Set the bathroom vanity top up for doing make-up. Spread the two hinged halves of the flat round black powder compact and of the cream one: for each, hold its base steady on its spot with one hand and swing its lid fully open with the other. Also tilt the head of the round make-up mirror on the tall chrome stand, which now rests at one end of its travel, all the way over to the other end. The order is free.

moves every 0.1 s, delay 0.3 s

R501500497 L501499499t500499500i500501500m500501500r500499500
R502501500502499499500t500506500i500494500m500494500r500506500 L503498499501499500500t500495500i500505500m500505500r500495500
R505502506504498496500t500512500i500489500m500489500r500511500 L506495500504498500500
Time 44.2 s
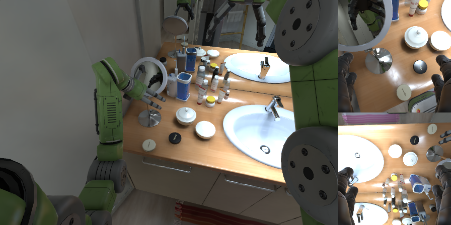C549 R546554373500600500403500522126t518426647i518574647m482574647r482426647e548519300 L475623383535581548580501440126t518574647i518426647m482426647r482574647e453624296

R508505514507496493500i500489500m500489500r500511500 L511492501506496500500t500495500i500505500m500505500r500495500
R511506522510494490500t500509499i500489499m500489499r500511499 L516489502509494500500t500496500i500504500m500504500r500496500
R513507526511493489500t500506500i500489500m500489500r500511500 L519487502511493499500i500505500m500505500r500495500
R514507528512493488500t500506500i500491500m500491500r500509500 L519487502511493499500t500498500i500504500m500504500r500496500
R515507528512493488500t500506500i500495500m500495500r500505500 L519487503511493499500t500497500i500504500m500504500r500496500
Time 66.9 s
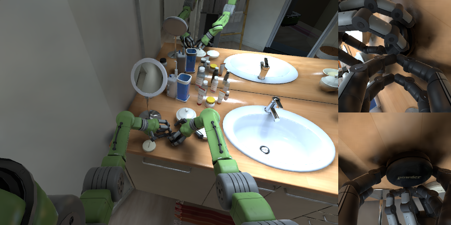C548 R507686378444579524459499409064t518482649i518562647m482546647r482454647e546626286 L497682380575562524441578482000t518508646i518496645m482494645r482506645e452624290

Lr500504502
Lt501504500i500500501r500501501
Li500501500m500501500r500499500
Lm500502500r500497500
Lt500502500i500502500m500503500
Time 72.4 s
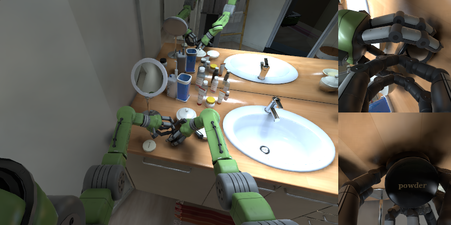C548 R507686378444579525459499409064t518482649i518561647m482564648r482454647e546626286 L503673378580557517444582489000t518510642i518501641m482495642r482505642e453622291

L507499497t500500502m500503501r500498501
L504500498i500501501r500496500
Lt500498500m500505499r500495499
Li500502499
Rt500510497i500483502m500504500 Lt500499500i500501499m500503499r500497499
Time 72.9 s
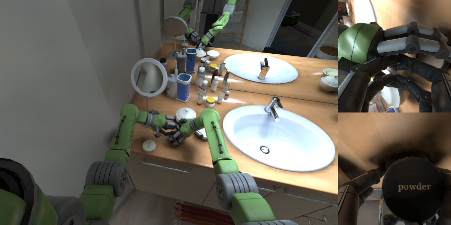C548 R506685378444579525459500409064t518480650i518560647m482564648r482454647e546626286 L508671375583555510446584493000t518513644i518500643m482493644r482507644e454621293

R498501498t500503499i500495501m500501500 Lt500501500i500500499m500500499r500500499
R498501497t500499500i500501500 Li500499500m500498500r500502500
R497501496t500499500i500502500m500499500r500498500 Lt500503500i500498500m500498500r500502500
R497501495t500499500i500503500m500501500r500497500 L499499499t500503500i500497500m500497500r500503500
R497501495t500499499i500503500m500503500r500496500 L492498503i500498500m500499500r500502500
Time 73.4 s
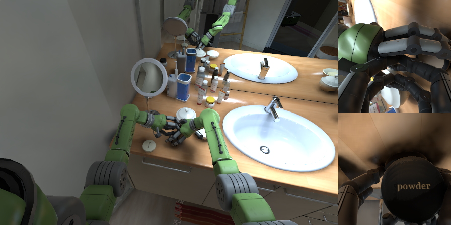C548 R506685378444579525459500409065t518478650i518560647m482566648r482454647e546626286 L509671375583554510446584493000t518512644i518499643m482493645r482507645e454621293

R498500495t500494498i500506500m500506500r500493500 L485499506501501500500t500499500i500498501m500498500r500502500
R498500495t501485497i500511500m500506500r500489500 L487506504501505499500t500500501i500491502m500495501r500505501
R499500496t501475495m500505499r500486500 L494512501501508498500i500489502r500505501
R499499497t501470495r500491500 L501515498501510498500t500501502i500490502m500495501r500505501
R499499497t500477497r500497500 L503514497501509498500i500493501m500497501
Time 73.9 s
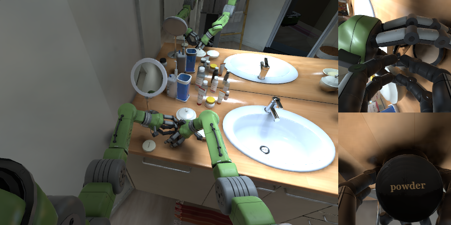C548 R505686376444579525459500409076t518474649i518566647m482570648r482448647e545628284 L505671377584554509446584494003t518515644i518496644m482490645r482510645e453620294

R499499496t500492501r500502500 L503508497500505499500i500497501r500502501
R501499495500500501500t500502503m500501500r500503500 L501502497500502500500i500498501
R504498493502500504500t500505502i500498500r500504500
R507498492504500508500i500497500r500505500 Lt501500500
R508499491505500510500t500502500i500496500r500505500
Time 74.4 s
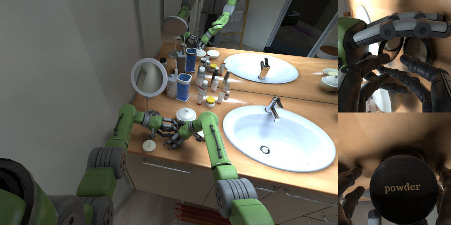C549 R504686374444579525459500409116t519442645i518574647m482573647r482439647e545629281 L505677376586551498449586502015t518516646i518485646m482485646r482515646e452619303

R508499492505500511500t500501500i500496500r500505500
R509499494504500511500i500496500m500498500
R509500495504500510500i500496500m500497500
R505499497503500506500i500496500m500496500 L501499499
R502499498i500495500m500496500
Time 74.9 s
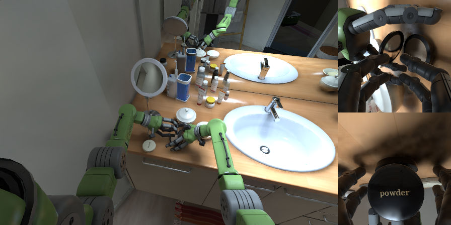C548 R507685372433567530459500409106t519447646i518569647m482574647r482446647e549633276 L505677376586551498449586502016t519516647i518484647m482485646r482516647e452619304

Ri500495500m500496500
Ri500495499m500496499
Ri500496499m500496499
Ri500496500m500496500
Rt500502500i500494500m500496500
Rt500513500i500483501
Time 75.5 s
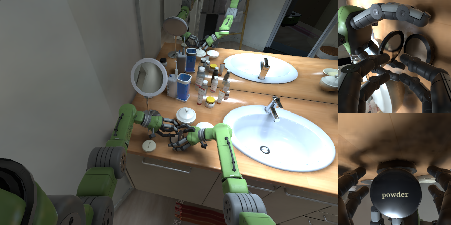C548 R509685371428562532459500409096t519447646i518559647m482565647r482447647e551635274 L505677376586551498449586502016t519516647i518484647m482485646r482516647e452619304

Rt500512500i500483501
Ri500483500
Ri500485499
hold
Ri500491499
Rt499504499i500489499
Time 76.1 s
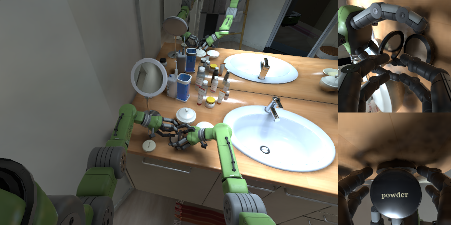C549 R509685371428562532459500409067t519459647i518542648m482562647r482447647e551635274 L505677376586551498449586502016t519516647i518484647m482485646r482516647e452619304

Rt499507499i500486498
Rt499509498i500485498
Rt500512498i500484497
Rt501513498
Rt501515499
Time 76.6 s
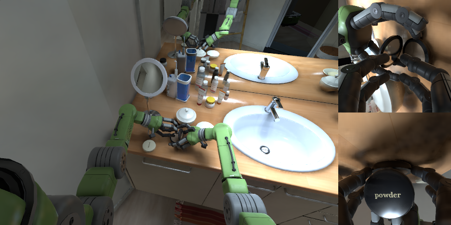C549 R509685371428562532459500409060t518457646i518533647m482561647r482447647e551635274 L505677376586551498449586502016t519516647i518484647m482485646r482516647e452619304

Lt500498500i500502500m500502500r500498500
L503500497500497501500t500495500i500505500m500504500r500495500
L506500496499494501500i500505500r500495500
L511501494499490501500t500495500i500505500m500505500r500495500
L514500494498487501500t500495500i500505500m500505500r500495500
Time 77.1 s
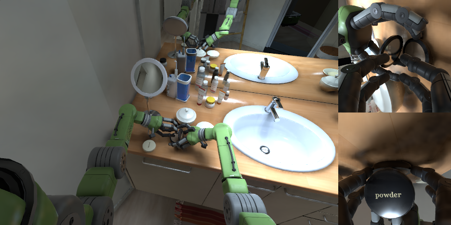C549 R509685371428562532459500409058t519459646i518533647m482561647r482447647e551635274 L505677376586551498449586502015t519515646i518484647m482485646r482516647e452619304

L515501492498486501500t500495500i500505500r500495500
L514500493498487501500t500495500i500505500m500505500r500495500
L512500494499492501500i500504500m500505500r500496500
Re500500502 L510499496t500493497i500511495m500510496r500490495e504498494
L507499497500499500500t500488494i500518491m500517492r500482491
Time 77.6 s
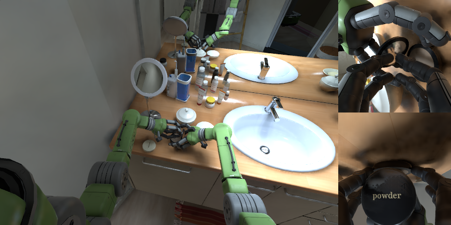C548 R509685371428562532459500409058t519459647i518534647m482561647r482447647e551635274 L510678374584553512448585490000t519507647i518492647m482491646r482508647e454624292

L505499498t500495498i500508497m500506497r500492497
L503499498i500506498m500505498r500494498
Lt500497499r500495498
Lt500496498i500506497m500505498
hold
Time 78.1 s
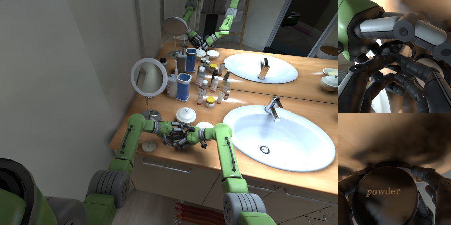C548 R509685371428562532459500409058t519460647i518534647m482561647r482447647e551635274 L515678373582554518448584485000t519505647i518494647m482494646r482505646e456624287

Lt500496498
Lt500497498i500505498m500504498
Rt500499500i500498500 Lr500495497
Rt500499500i500499500 L501500498
Ri500501500m500501500r500499500 L502500498
Rt500499500i500501500m500502500r500498500
Rt500499500i500502500m500503500r500497500 L498498500m500504498r500496498
Rt500498500i500503500m500504500r500496500 L492497502
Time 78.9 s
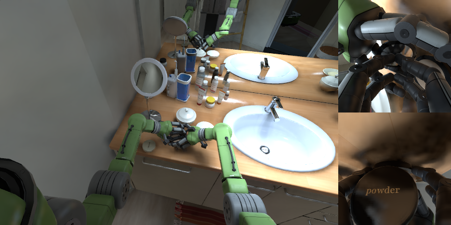C548 R509685371428562532459500409061t519458647i518535648m482561647r482447647e551635274 L515678372582554518448584485000t519506646i518494647m482493647r482506646e456624287

Rt500491500i500509499m500505500r500495500 L484495504i500504498
Ri500513499m500502500r500497500 L476494505t500497498
R501496499i500514499m500499500r500499500 L470493506
R502490499m500497500r500502500 L466493504500498500500
R504481498m500496500r500504500 L464495499500495501500
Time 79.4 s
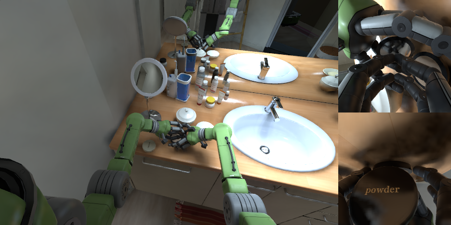C548 R509685371428562532459500409068t519455647i518539648m482566647r482443647e551635274 L512677373582554518448584485000t519506646i518494647m482493646r482506646e455624287

R506472497m500496500r500505500 L461496492500491502500
R508466496m500495500r500505500 L459497488500487503500t500497499
R508464496m500495500 L458497486500486504500m500503498
R502466495499498499500m500495500 L458498486499486504500t500498499r500496498
R490470493499496497500m500495500 L457498487499487503500
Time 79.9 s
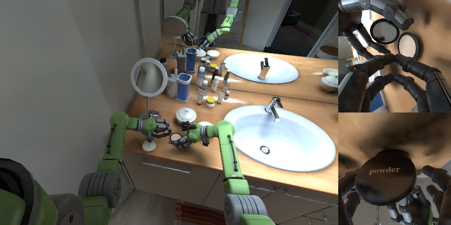C549 R511678370428562533459500409088t519448647i518552647m482563647r482444647e551635272 L494675374580555524448583481000t519506646i518494646m482493646r482506646e450623283

R475479490498493494500m500495500 L458499488499487503500
R463491487497491492500m500495500 L461500489500487503500
R455498485497490491500 L464503489500489503500
R453501484497489490500e488497505 L466508489e498498493
R456503485497490491500e478494512 L471510489
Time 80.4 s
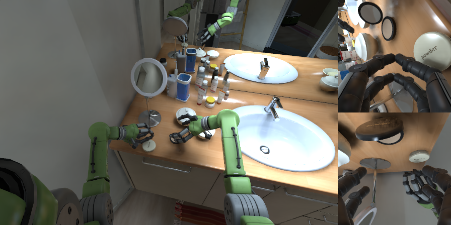C548 R508663368430565528463500407088t519448647i518552647m482556647r482447647e550633274 L471674369568560541450580467000t519507646i518494646m482493646r482506646e448625269

R460507489497492492500e479492510 L479510491
R466511493498494494500 L488507494
R473518497 L495503497
R479520501
R486517501
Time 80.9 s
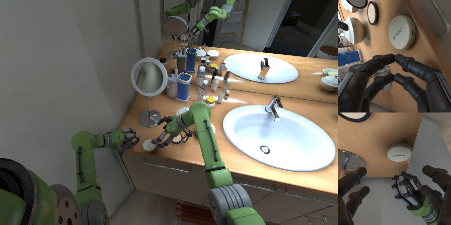C548 R485664361438577513479500402088t519448647i518552647m482553647r482448647e539629278 L455677364563562548451579462000t519507646i518494646m482493646r482506646e447624265

R491510500
R497504499
hold
R501500499
hold
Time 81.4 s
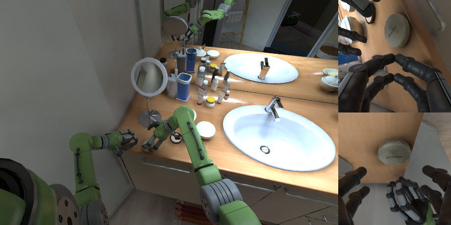C548 R474672361440579510482499402088t519448647i518552647m482553647r482448647e534628280 L453679363562562548451578462000t519507646i518494646m482493646r482506646e447624265

R500501499t500504500i500495500m500495500r500504500 L501500499r500497499
R499504500 L502501500
R496508500i500495500m500495500r500504500 L502502501
R494513501501500500500t500502500m500497500r500504500 L503504502i500503498
R492516501 L503505502500501500500r500497498
